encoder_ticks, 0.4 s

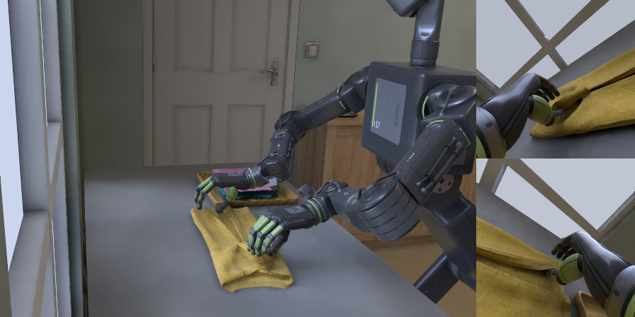R joints 46 43 -83 112 -21 -68 94, 525 -143 811, 54 1 -84, 84 -2 54, 31, tips 15 24 124, 21 70 125, 4 70 125, -13 69 121, -27 70 110. L joints 59 35 -108 123 -15 -106 111, 439 140 816, 51 14 -85, -82 -23 -53, 31, tips 15 -24 124, 21 -70 125, 4 -70 125, -12 -69 122, -28 -72 109. Torso joints 393. Base. Camera 705 1187 1331, -18 -95 -27, -98 18 4
2566,2539,1107,3317,1810,1278,3115,31,15,24,124,21,70,125,4,70,125,-13,69,121,-27,70,110,2719,2445,820,3445,1872,846,3316,31,15,-24,124,21,-70,125,4,-70,125,-12,-69,122,-28,-72,109,393,0,0,2048

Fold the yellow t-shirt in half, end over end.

2619,2544,1114,3337,1994,1263,3039,32,15,23,124,21,70,125,4,70,125,-13,71,121,-27,73,110,2736,2476,880,3480,2006,900,3282,32,15,-24,125,21,-70,125,4,-70,125,-13,-71,122,-28,-73,109,394,0,0,2048
